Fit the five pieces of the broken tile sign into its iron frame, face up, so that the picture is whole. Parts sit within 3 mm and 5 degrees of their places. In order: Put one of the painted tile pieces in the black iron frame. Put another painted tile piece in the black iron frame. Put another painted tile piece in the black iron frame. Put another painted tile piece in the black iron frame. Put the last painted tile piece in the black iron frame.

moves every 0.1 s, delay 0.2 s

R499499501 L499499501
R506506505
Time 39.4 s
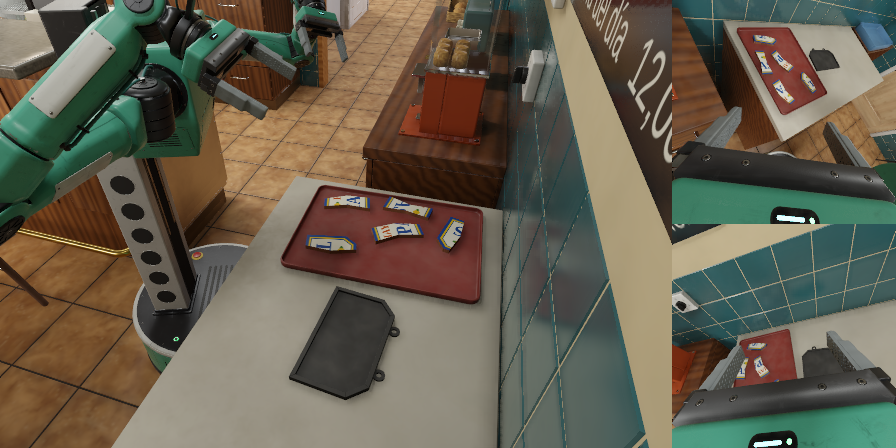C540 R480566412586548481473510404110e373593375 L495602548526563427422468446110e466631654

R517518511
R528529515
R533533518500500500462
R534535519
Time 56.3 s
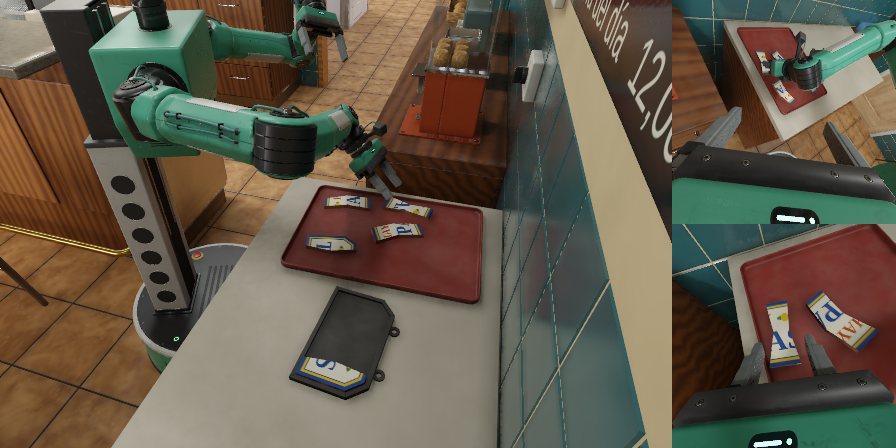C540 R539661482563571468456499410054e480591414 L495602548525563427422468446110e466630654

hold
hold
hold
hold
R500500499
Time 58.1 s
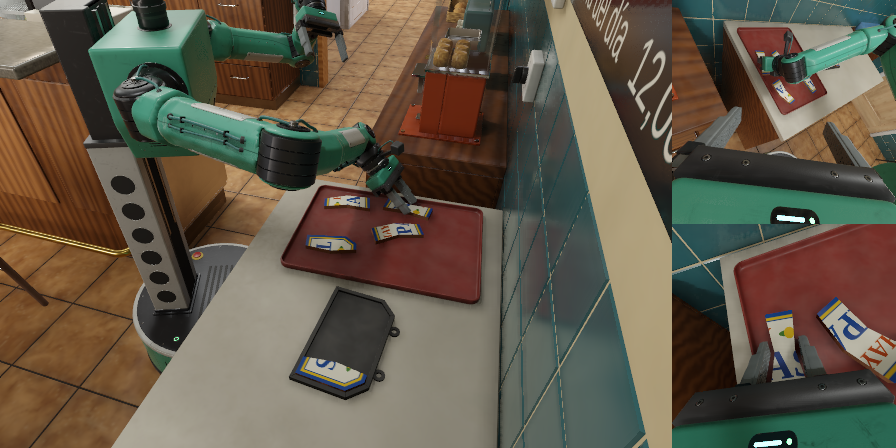C540 R550671477564570469456500410039e480596413 L495602548526563427422468446110e466630654

hold
R499499500500500500461
hold
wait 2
R499498500
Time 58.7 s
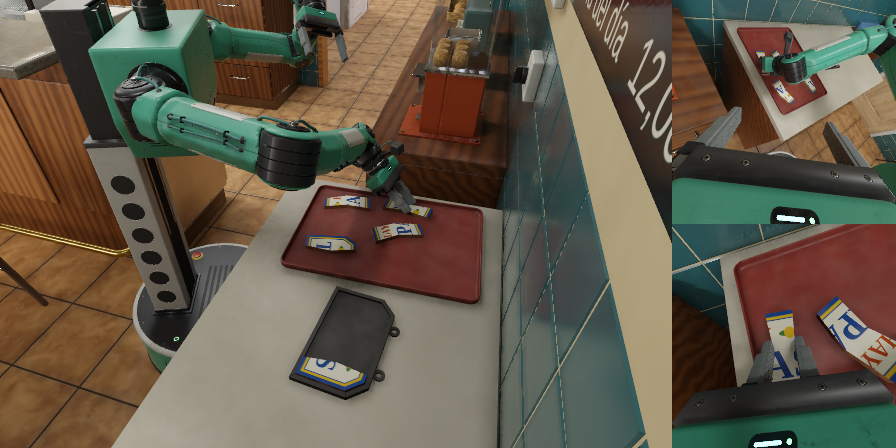C540 R549671477564570469457500410028e480596413 L495602548525563427422468446110e466630654

R499493500e500495500
R499487500e499491499
R498480498e497491497
R497478495e495491495
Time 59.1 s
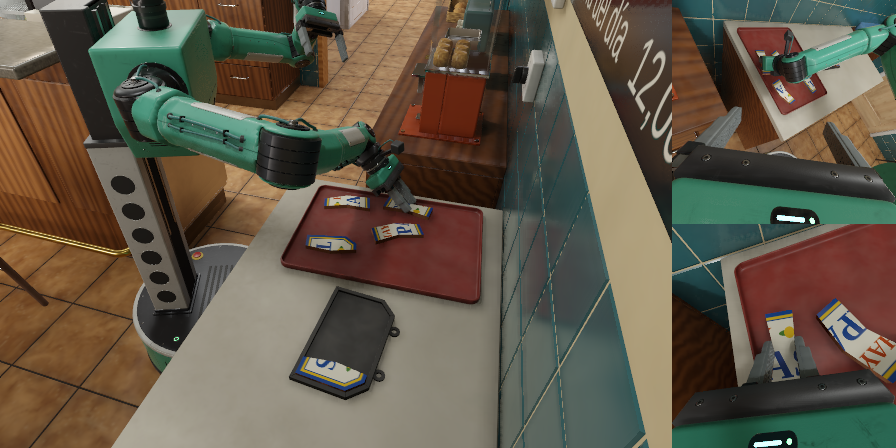C540 R550668476564570469457500410028e480594413 L495602548525563427422468446110e466630654

R497484496e496493496
hold
hold
hold
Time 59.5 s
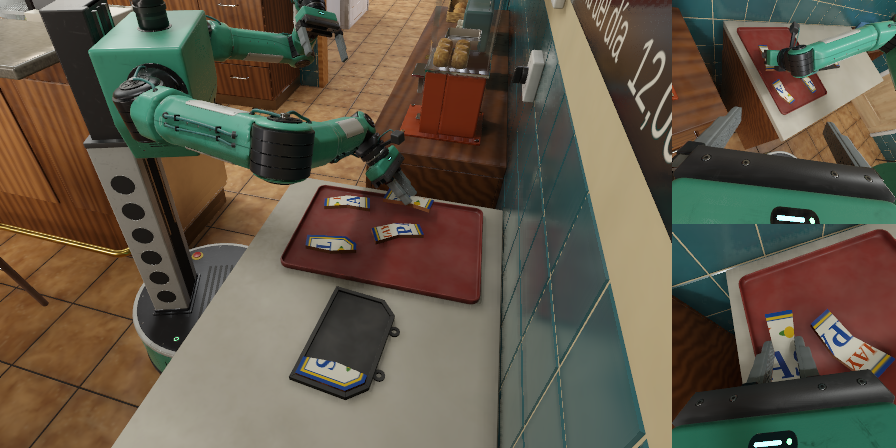C540 R549662475564571469457500410028e478591411 L495602548525563427422468446110e466630654

R492493486
R485488470500499499500
R479488458
R477492454500499500500e462499463
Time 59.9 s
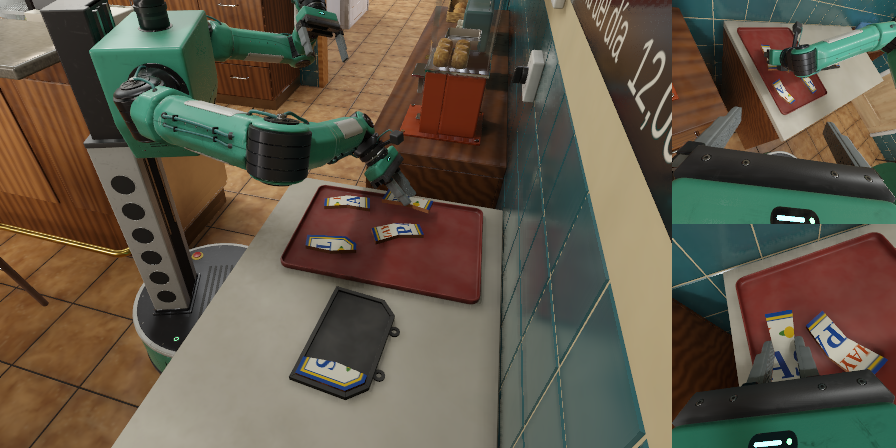C540 R546660469564570469457500410028e473591405 L495602548525563426422468446110e466630654

R477496453e458500463
R477497453500499501500e454505464
R476498454e452508467
R476497453500499500500e448509469
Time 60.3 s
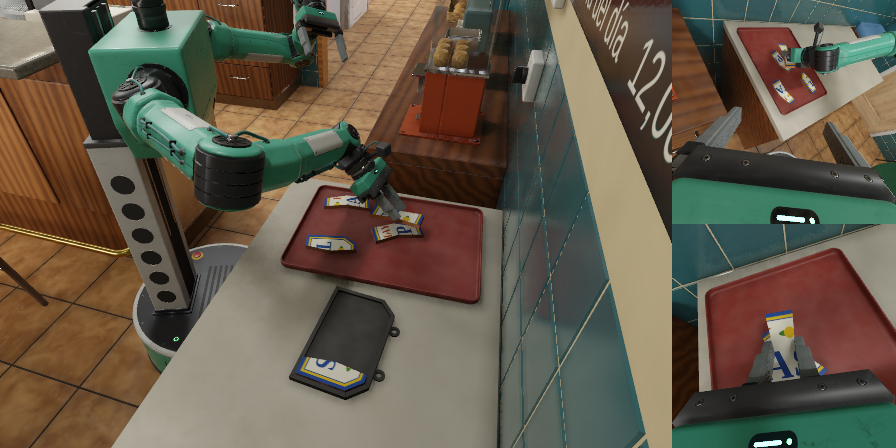C540 R537658449565570470458500409028e454592389 L495602548525563427422468446110e466630654

R477499454e446512472
R477499454e444513475
R477500454500499500500e444517480
R478499454e442516484
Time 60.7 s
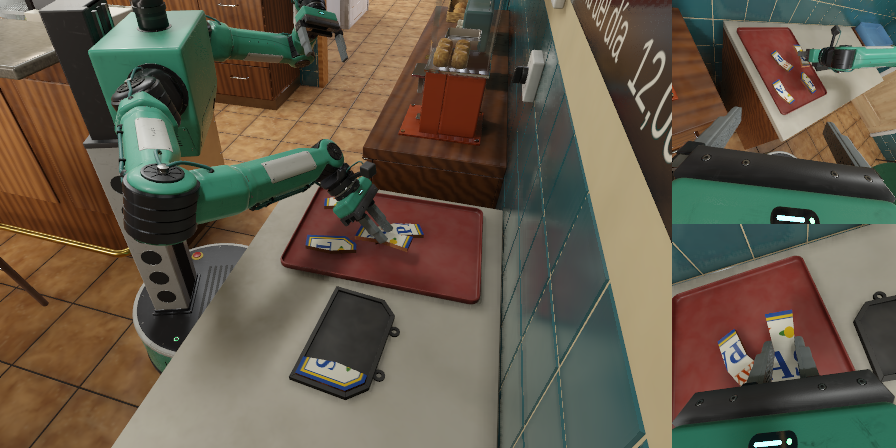C540 R528658429565570471460500409028e431597377 L495602548525563427422468446110e467631654

R477500454500499499500
R477500454
R477501454
R478502453500499500500e447519500
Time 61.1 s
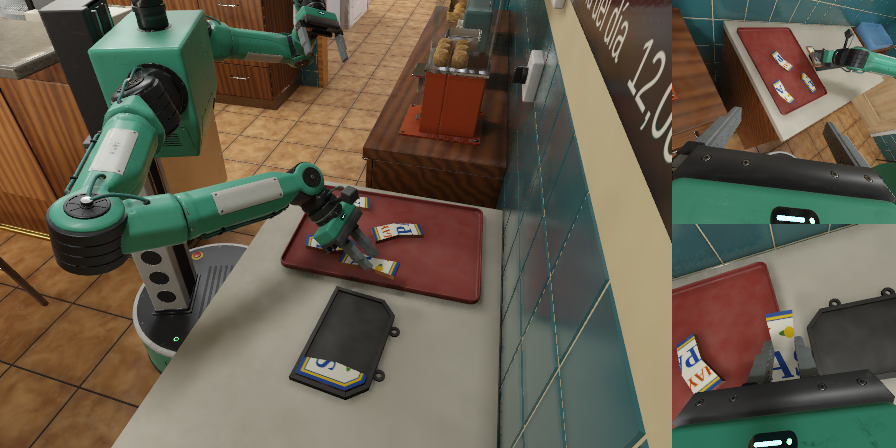C540 R518659409566570472461500408028e406604372 L495602548525563427422468446110e466630654

R478502453
R478503453
R478504453
R478506454499499499500e464511508
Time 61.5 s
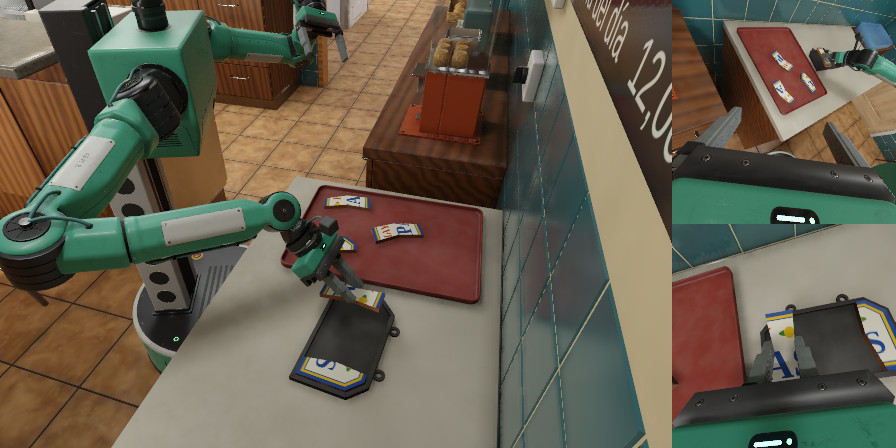C540 R509660388565571473462500408028e385611373 L495602548525563427422468446110e466631654

R480508460
R484510469
R491507483
R496502494
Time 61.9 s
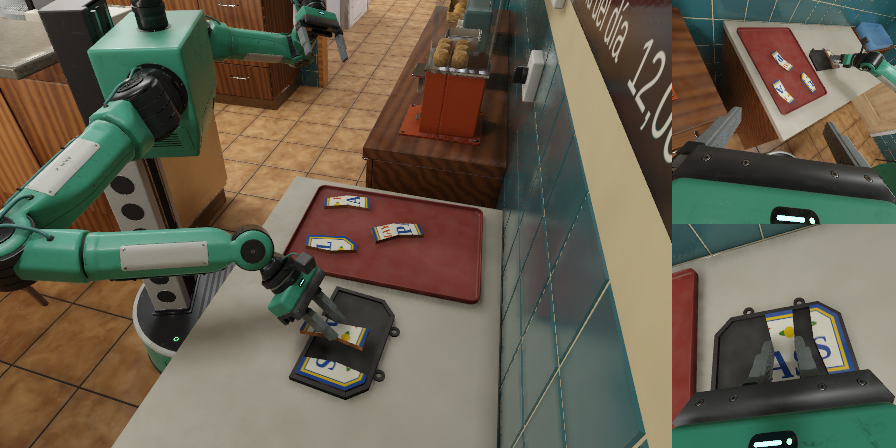C540 R501664371566570473463500407028e372614376 L495602548526563427422468446110e466631654

hold
hold
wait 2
R499498502
R499497502500499500500
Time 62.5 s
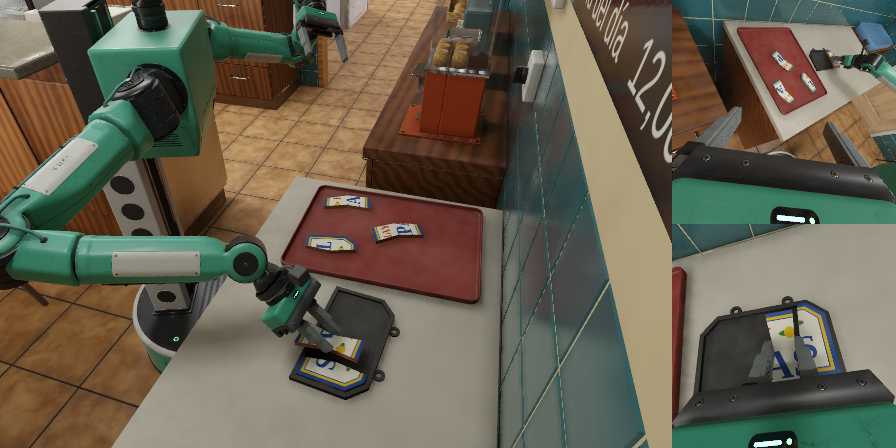C540 R501665369566570473463499407028e371614376 L495602548525563427422468446110e466631654

hold
hold
hold
R506502495500500502500
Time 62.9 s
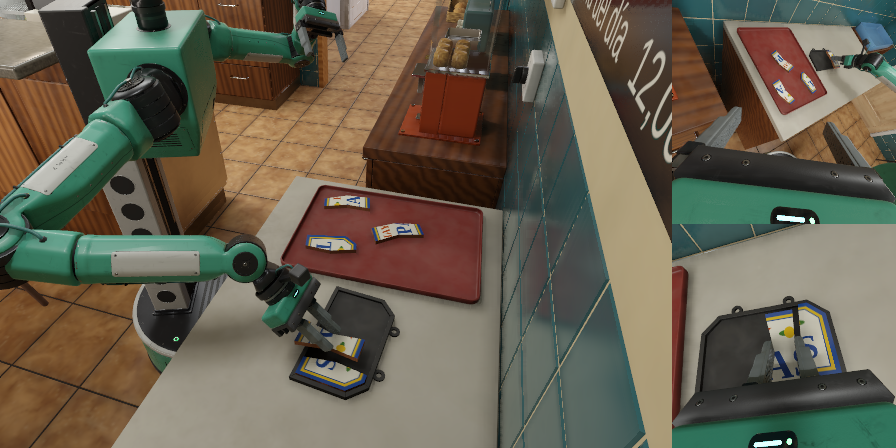C540 R501665370566570474464500407028e371614376 L495602548525563427422468446110e466631654

R512505489501501504500
R511508490501500504500
R505509495500500503500
R501506498
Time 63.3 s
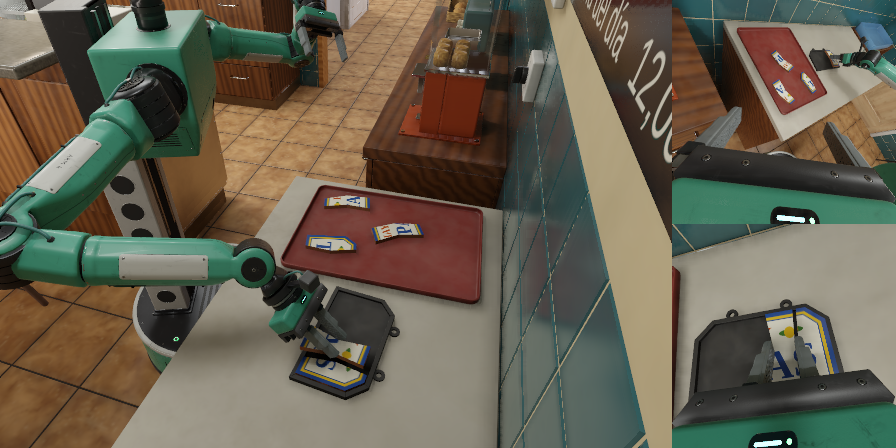C540 R505667366563573475463499407028e377612374 L495602548526563427422468446110e466631654

R500501499499500500500
R499500500494500499500
R498500501489500499500
R498500502491500499500
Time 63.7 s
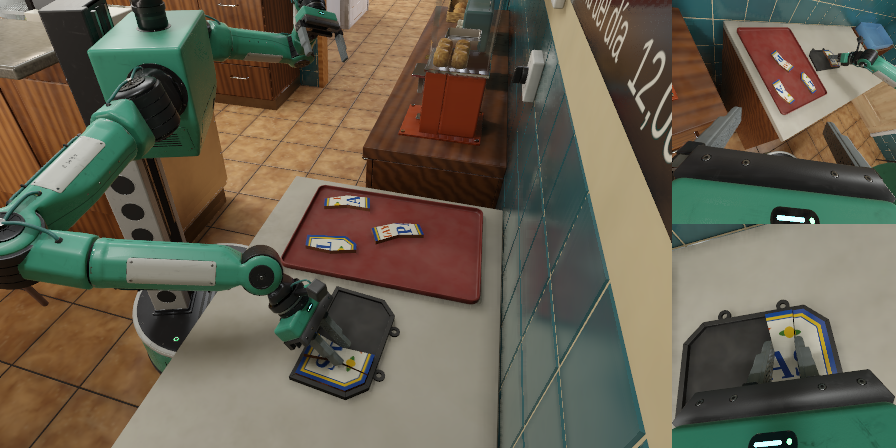C540 R505669365562573472463496407028e378611374 L495602548526563427422468446110e466631654

R499500501495500500500
hold
hold
R499499501500500500514
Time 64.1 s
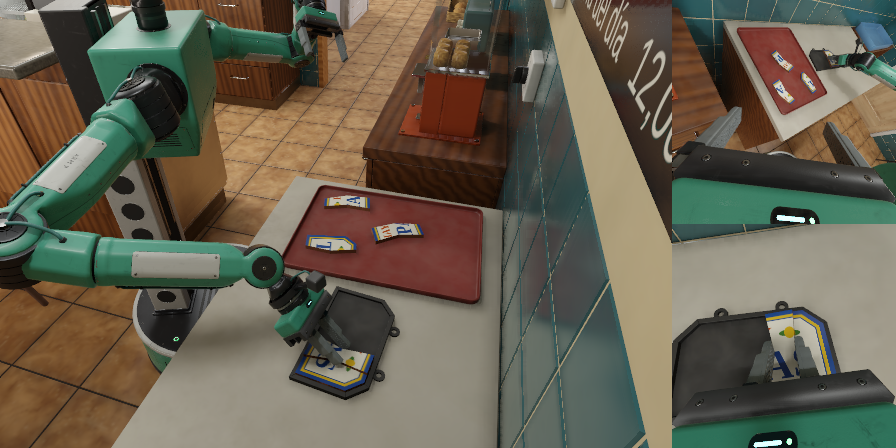C540 R505669365563570465463487408028e379611374 L495602548526563427422468446110e466631654

R499499501500500500509
hold
hold
hold
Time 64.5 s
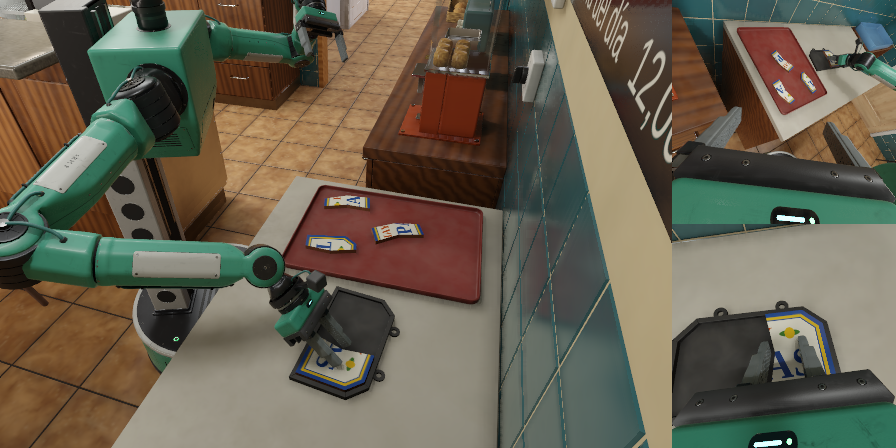C540 R505670365563570465463487408037e379611374 L495602548525563427422468446110e466631654

hold
R499494500
R500487502500499500500e500504501
R503478513502497503500
R507473525503495506532
R512475540504493508500
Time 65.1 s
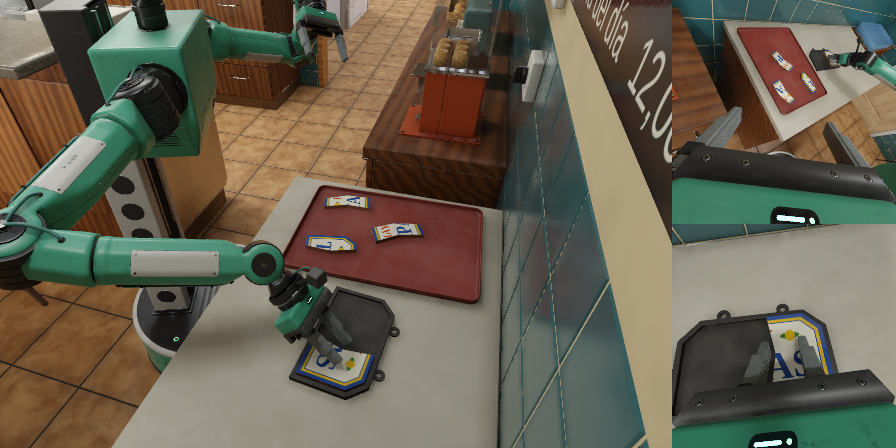C540 R505665367562571467465487407037e379612374 L495602548526563427422468446110e466630654

R516480549505492509500
R517485553505492509500e538490495
R517489553504492509500e542492497
R517491554504492510500
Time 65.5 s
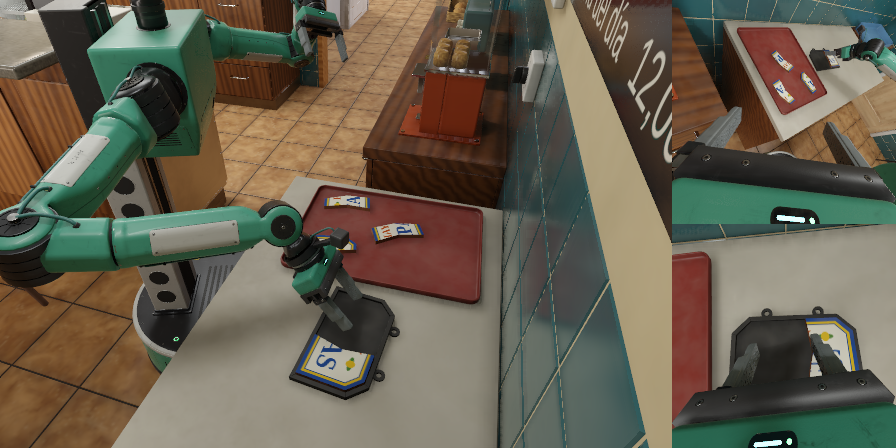C540 R512657386556580478477490403069e390608372 L495602548526563427422468446110e466630654

R517492554503492510500
R517494555503492510500
R516496555503493510500
R517497554503493510500
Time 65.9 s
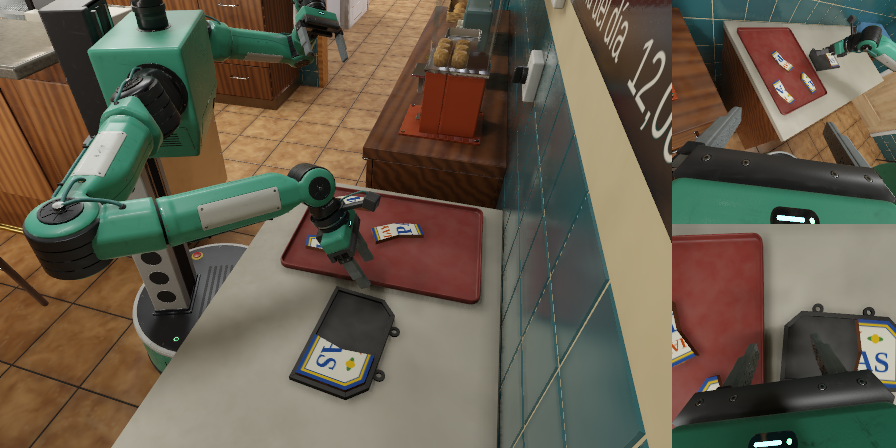C540 R519654409545588488489492401069e410602372 L495602548526563427422468446110e466630654

R517498553503493510500
R517500553502492510500
R517501553502493509500e555482523
R517503553502493509500
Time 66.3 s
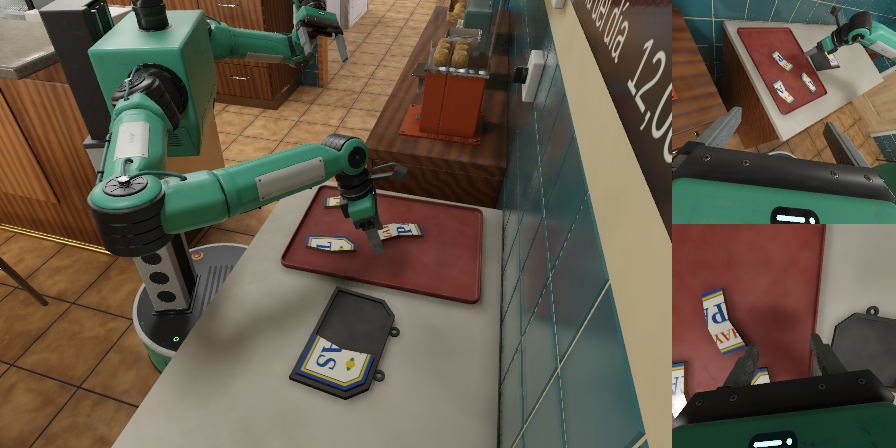C540 R527654431533594496501495400069e433596378 L495602548526563427422468446110e466630654

R517506550501493509500
R514513543500493509500
R511516534500495508500
R506511519
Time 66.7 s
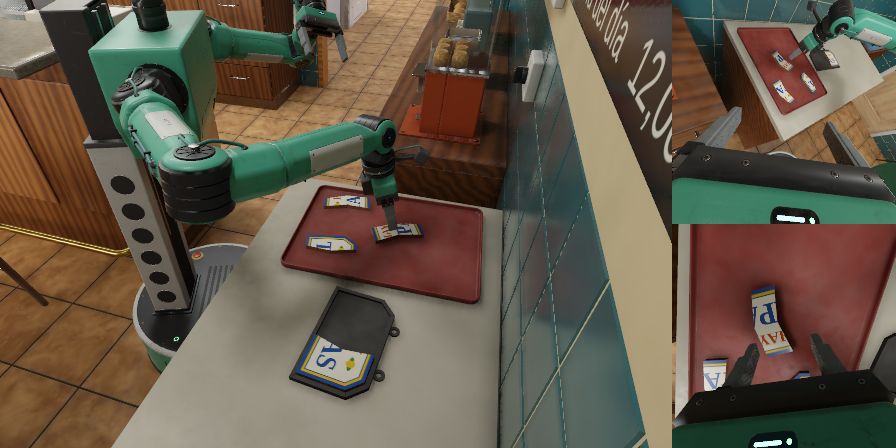C540 R534658452519598500511498401069e454591389 L495602548526563427422468446110e466630654

R501503507501499501500
hold
hold
hold
